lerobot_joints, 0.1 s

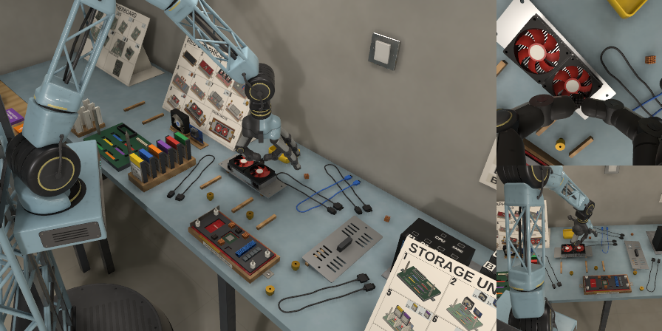R joints -28 27 -28 116 28 38 1, 655 76 106, 8 8 -99, 94 -33 5, 6, tips 0 -17 158, 30 105 171, 0 12 160, -30 105 171. Torso joints 436. Base. Camera 275 -1038 983, 23 76 -61, 96 -28 0
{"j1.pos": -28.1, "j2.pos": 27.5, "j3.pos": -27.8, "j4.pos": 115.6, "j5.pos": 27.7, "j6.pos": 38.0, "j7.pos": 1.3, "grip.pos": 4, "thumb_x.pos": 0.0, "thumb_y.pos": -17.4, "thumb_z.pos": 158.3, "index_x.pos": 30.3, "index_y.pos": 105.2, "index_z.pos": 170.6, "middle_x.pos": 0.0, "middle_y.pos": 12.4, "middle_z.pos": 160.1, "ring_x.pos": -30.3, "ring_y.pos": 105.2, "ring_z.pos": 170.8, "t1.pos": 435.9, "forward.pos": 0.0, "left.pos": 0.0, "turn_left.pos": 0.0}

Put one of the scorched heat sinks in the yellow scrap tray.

{"j1.pos": -29.9, "j2.pos": 30.4, "j3.pos": -26.0, "j4.pos": 111.5, "j5.pos": 28.5, "j6.pos": 37.6, "j7.pos": 12.7, "grip.pos": 0, "thumb_x.pos": 0.0, "thumb_y.pos": -14.0, "thumb_z.pos": 156.6, "index_x.pos": 30.3, "index_y.pos": 105.6, "index_z.pos": 170.4, "middle_x.pos": 0.0, "middle_y.pos": 8.3, "middle_z.pos": 157.8, "ring_x.pos": -30.3, "ring_y.pos": 105.3, "ring_z.pos": 170.8, "t1.pos": 435.6, "forward.pos": 0.0, "left.pos": 0.0, "turn_left.pos": 0.0}
